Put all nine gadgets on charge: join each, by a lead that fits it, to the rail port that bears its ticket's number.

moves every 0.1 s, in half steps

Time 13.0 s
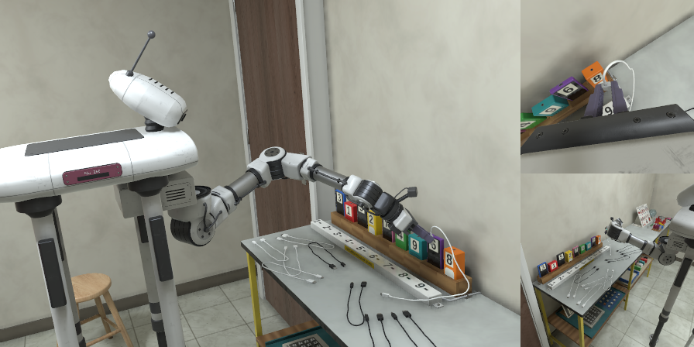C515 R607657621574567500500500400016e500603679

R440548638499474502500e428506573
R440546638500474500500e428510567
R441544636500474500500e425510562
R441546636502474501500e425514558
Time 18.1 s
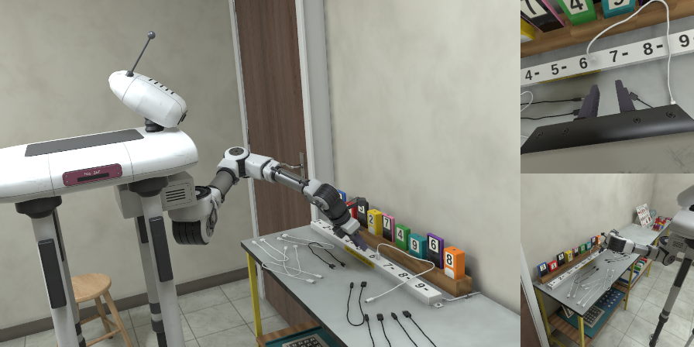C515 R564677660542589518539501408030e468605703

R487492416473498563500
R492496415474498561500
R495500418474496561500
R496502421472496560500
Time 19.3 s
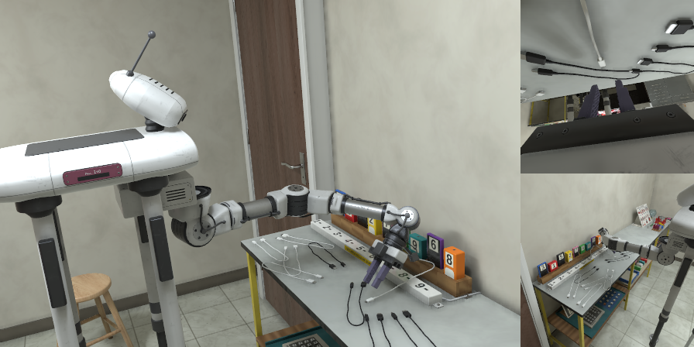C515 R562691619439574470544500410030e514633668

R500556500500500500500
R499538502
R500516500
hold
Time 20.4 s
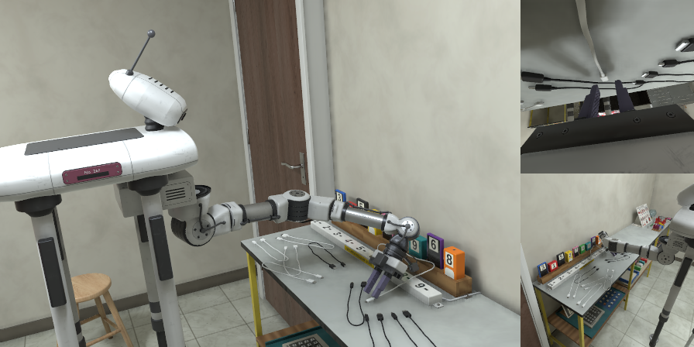C515 R562697619440574471544500410022e514638666

hold
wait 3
R499502502
R499504502
R499508502
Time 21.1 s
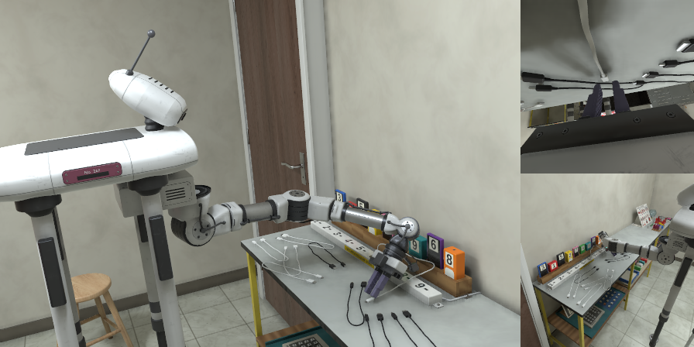C515 R562698619440574471544500410020e514638667

R499512502
R498512499
R498512499
R500512500
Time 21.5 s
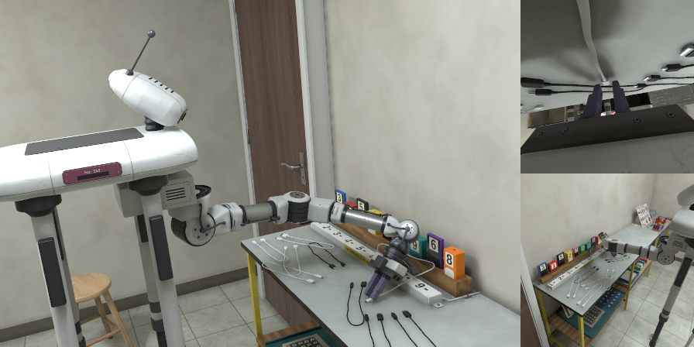C515 R562700619440574471544500410020e514639667

R500514500
R500512500
hold
R500500500
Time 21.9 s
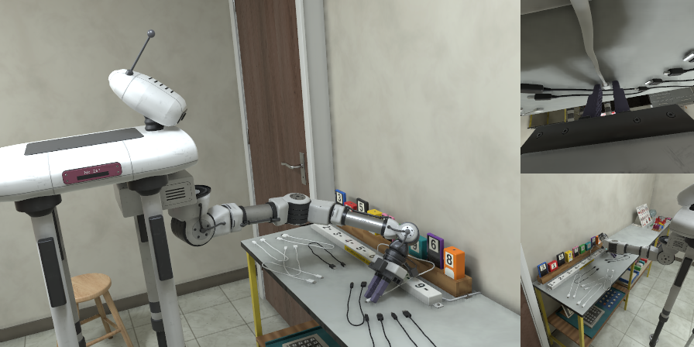C515 R562702619440574470544500410020e514640666

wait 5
R500500500500500500480
hold
hold
hold
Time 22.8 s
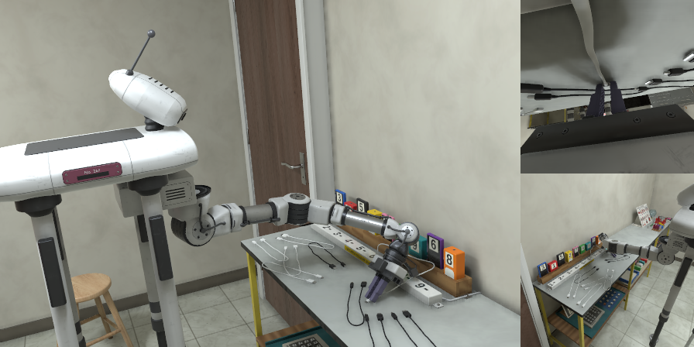C515 R562702619440574470544500410012e514640666

hold
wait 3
R500482500
R502458501
R502420501
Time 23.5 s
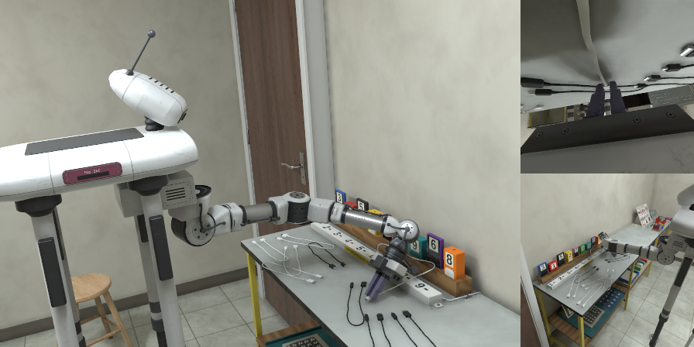C515 R562698619440574471544500410011e514638667

R500392500e496442511
R504372501501500496500e497430510
R508366502505500491500e494420506
R522376509512500475500e486416510
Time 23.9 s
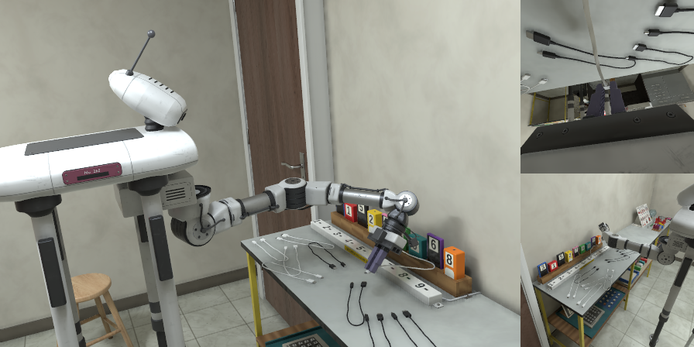C515 R563678620442576471544500410011e513625669

R535390516520500458500e479404512
R548420522526500445500e469408517
R552446521530502438500
R553470524531502437500
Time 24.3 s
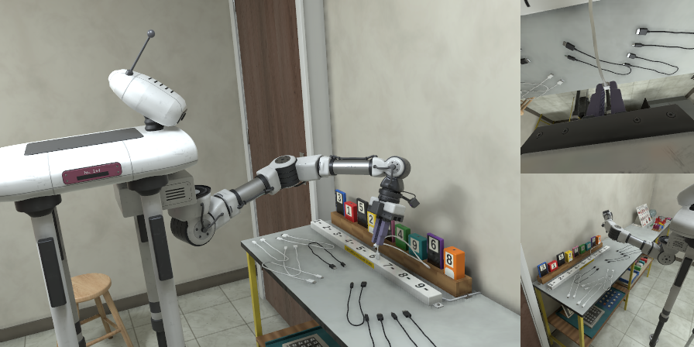C515 R571657624472595487544501410011e508607672

R555482524529502436500
R557488527529500436500e465472531
R560488528529500436500e472498533
R568486530529502436500e480510529
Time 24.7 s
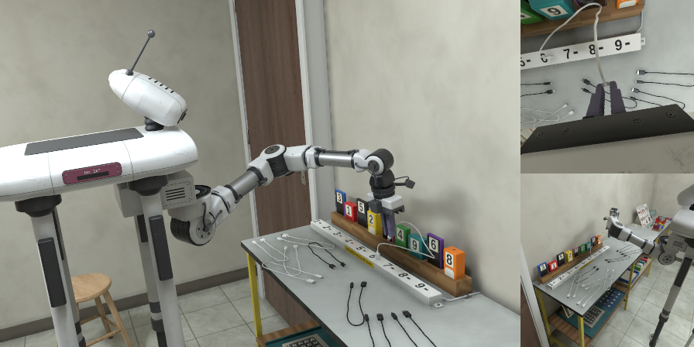C515 R582654629516598508543500410011e501601678

R577486534529504436500
R596482542529504438500
R612480551527506443500e500500500
R621486556519508454500e510514495
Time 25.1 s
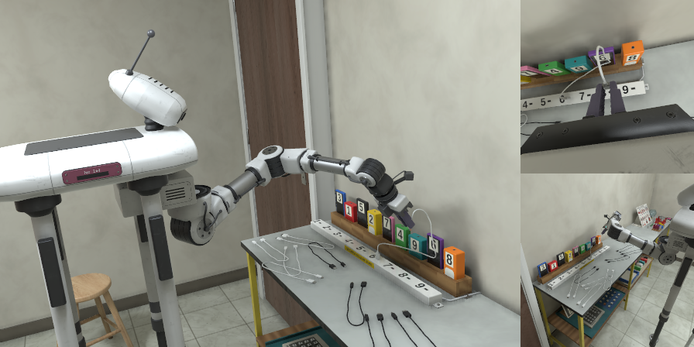C515 R601650637555580524540500408011e500602680

R617500555516510465500e520528490
R590530542509506480500e525540489
R557552527506504489500e521540492
R527552513
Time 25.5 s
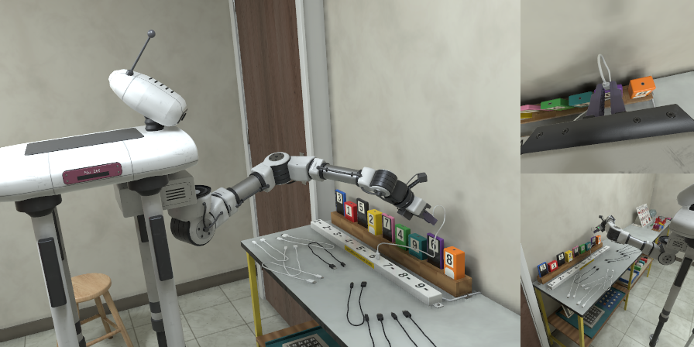C515 R619655645569568527536500407011e503609678

R513538506501500498500
R503520503
hold
hold
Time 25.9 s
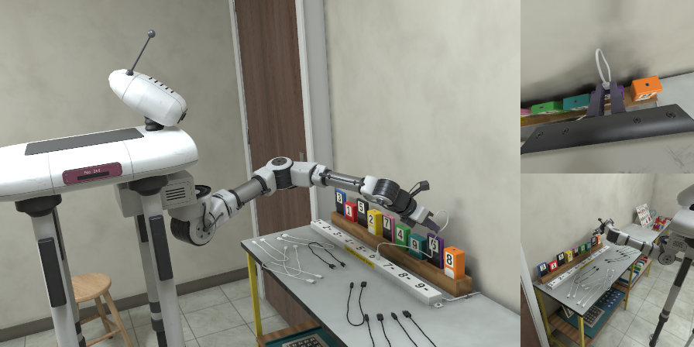C515 R621659646570567527536500407011e504612678

hold
R499502504496500507500
R498504508493498515500
R498506508
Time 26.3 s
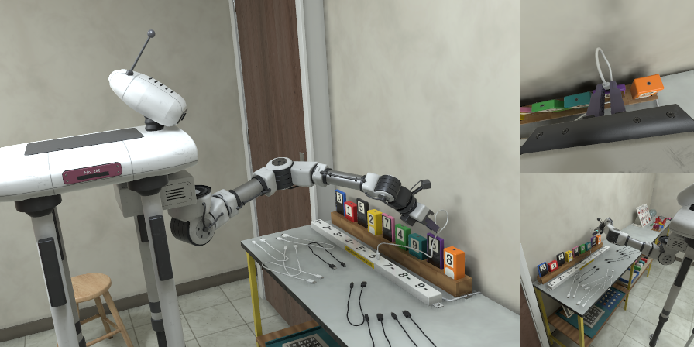C515 R620660647565572525536500407011e505612678

R499508502498500506500
R500508500
R500508500
R500510500
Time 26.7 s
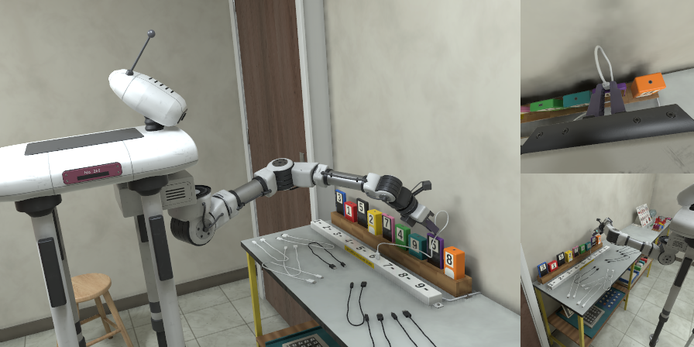C515 R620661647564572525536500407011e505613678

R500514500
R500520500
R498526499e502508501
R500534500e503506499
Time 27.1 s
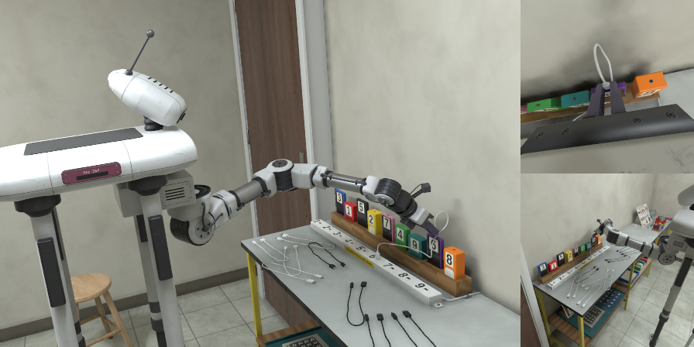C515 R620663647566571525536500407011e505614678

R500538500
R499534502
R499532502
R501518503
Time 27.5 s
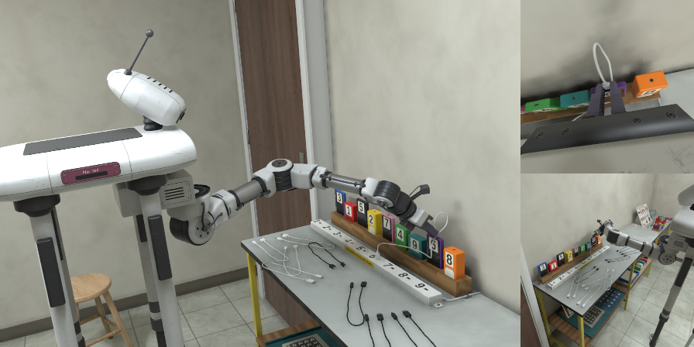C515 R620664647567570525536499407011e505614678

R502502501
R502500501
hold
R500498500
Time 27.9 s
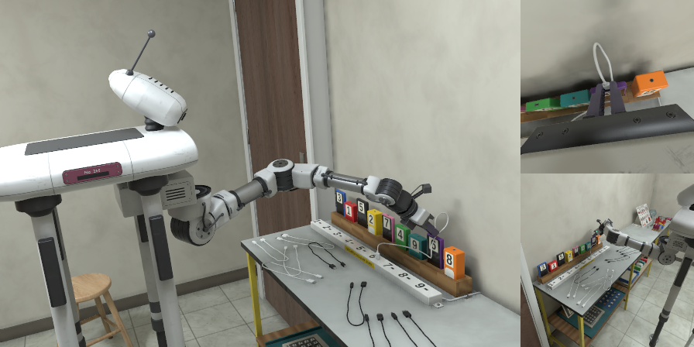C515 R620664647564572525536500407011e505614678

hold
hold
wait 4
R500496500500500500514
hold
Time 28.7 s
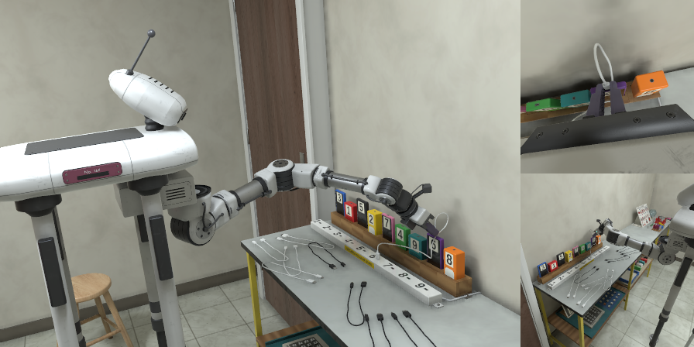C515 R620663647564573525536500407011e505614678

hold
hold
hold
hold
R492496498
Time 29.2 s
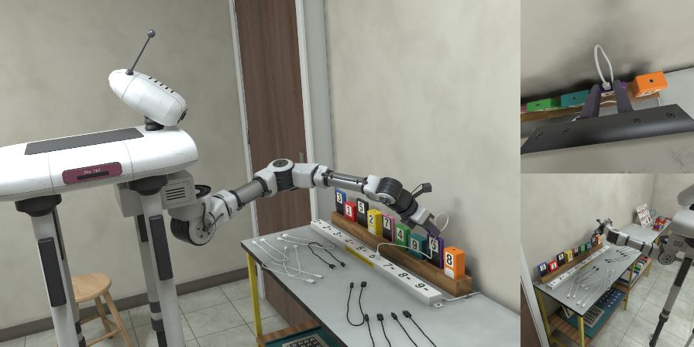C515 R620663647564573525536500407025e505613678

R483482494
R463460490502500501503e479466514
R439438488499502502500e462450526
R417440504497508510500e442450544
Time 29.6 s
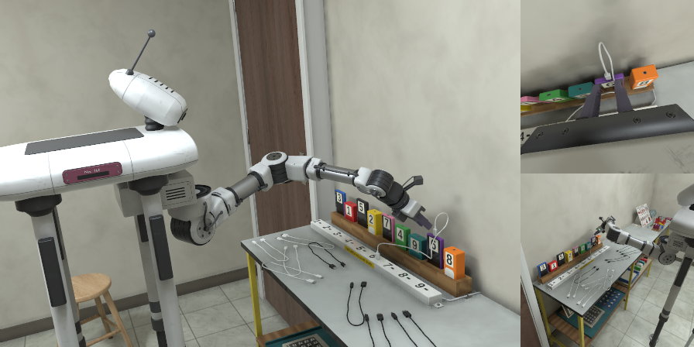C515 R611654645564573524535500406025e501608680

R400462541493516521500e423468563
R397486572491520529500e411488574
R400502587491524533500e410504572
R403510592493526535500e417512561
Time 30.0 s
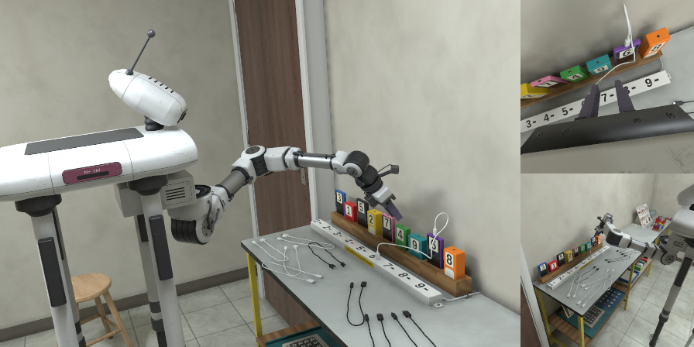C515 R591652658551585512521501402028e484604694

R403518597492528537500e425516551
R405520599494528538500e430516542
R406522602497528537500e441518533
R408522603498526537500e450514526
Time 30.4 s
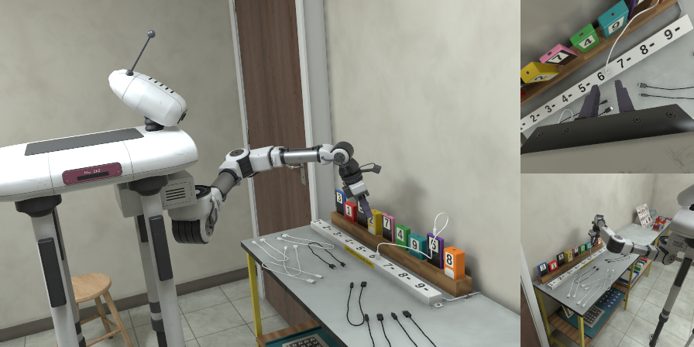C515 R571655678530596501502501400028e470607703

R408524603500526538500e458510520
R408526603502528539500e466506514
R407528604504528539500e471506512
R409528605507528538500e476504509
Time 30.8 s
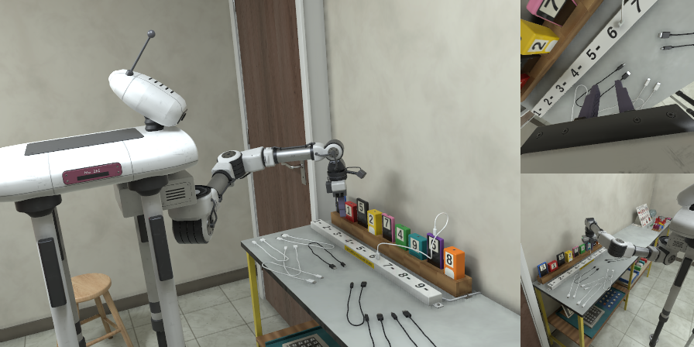C515 R553660698504600500483500401028e462608706

R409528605509528537500e479502508
R409530607511528537500e477498505
R409530605511528537500e480498504
R409530605514526536500e480496504
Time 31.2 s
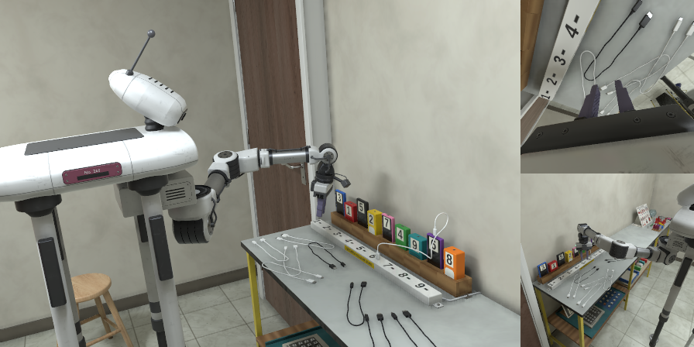C515 R534666719479598508464500407028e458608707

R409530605516526535500e480496504
R411532606519528533500e477498505
R411534606519528531500e475496505
R412538602521528532500e473500506
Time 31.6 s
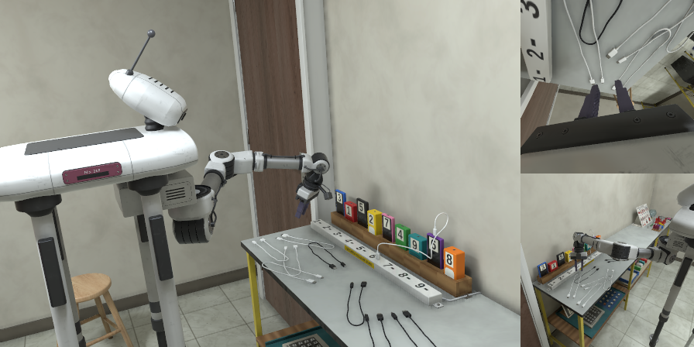C515 R516672740461589525447500415028e453608708

R412542602522526530500e473504506
R421552594520524528500e475512507
R428564586520522523500e479518508
R451574560516518516500
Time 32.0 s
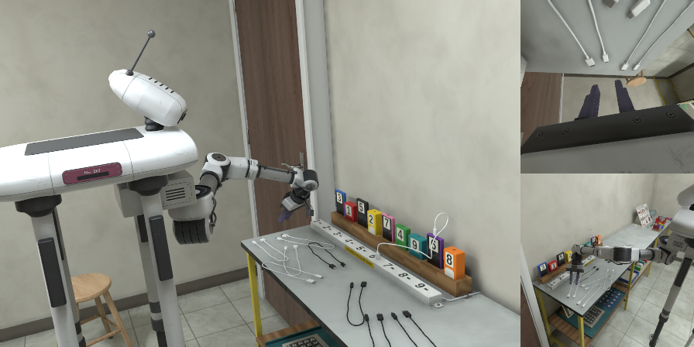C515 R500684758451576543434500425028e448610710

R476578530
R496570507
R500550500500500500500
R501528498
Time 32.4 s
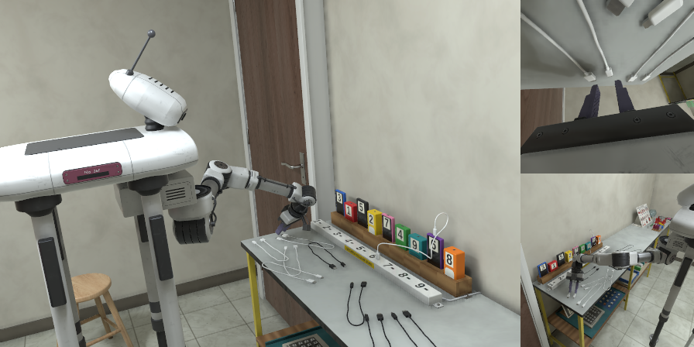C515 R499696761451574546432500427028e448617711

hold
hold
hold
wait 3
R502502501
